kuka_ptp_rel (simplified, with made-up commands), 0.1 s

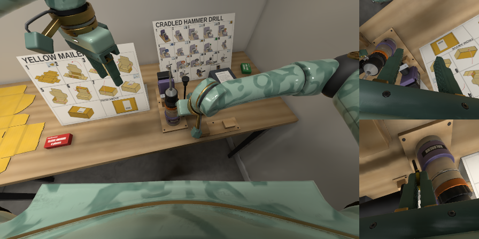R joints 85 28 -102 124 73 -87 120, 403 -29 128, 40 23 -89, -21 97 15, 6. L joints 98 45 -75 115 150 -133 88, 400 186 309, -1 0 -100, 54 84 -1, 50. Torso joints 393. Base. Camera 115 -1 554, 51 -1 -86, -1 -100 0

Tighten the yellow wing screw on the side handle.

R: PTP_REL {A1 -3.37, A2 4.16, A3 2.28, A4 0.10, A5 -3.50, A6 9.10, A7 -4.70}
R: GRIP(6.0)
L: PTP_REL {A1 -0.10, A2 0.11, A3 0.06, A4 -0.05, A5 -0.03, A6 -0.02, A7 -0.15}
